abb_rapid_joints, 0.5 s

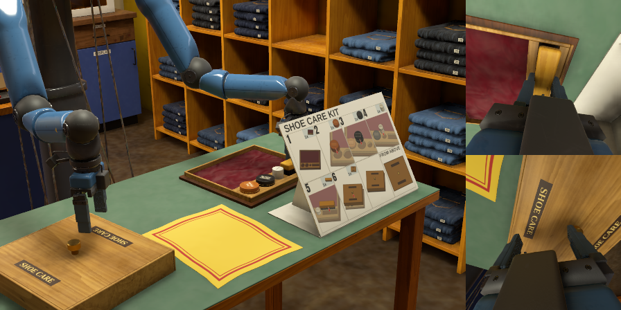R joints 3 17 88 0 -105 -45, 539 -240 113, 0 0 -100, 66 -75 0, 94. L joints 29 23 69 0 -92 66, 512 454 55, 0 0 -100, 100 8 0, 35. Torso joints 782. Base. Camera 1750 -800 767, -72 59 -37, 64 77 -3
T_ROB_R: MoveAbsJ [3.1,17.2,87.7,0.2,-104.7,-44.6], vmax, fine, tool0;
T_ROB_R: g_MoveTo 94.0;
T_ROB_L: MoveAbsJ [28.9,22.8,69.0,0.0,-91.8,65.8], vmax, fine, tool0;
T_ROB_L: g_MoveTo 34.9;
Set_torso [782.1];
Set_base [0.0,0.0,0.0];

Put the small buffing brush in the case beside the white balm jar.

T_ROB_L: MoveAbsJ [28.9,23.1,66.2,0.0,-89.1,65.8], vmax, fine, tool0;
T_ROB_L: g_MoveTo 0.2;
Set_base [-0.1,-0.1,0.0];
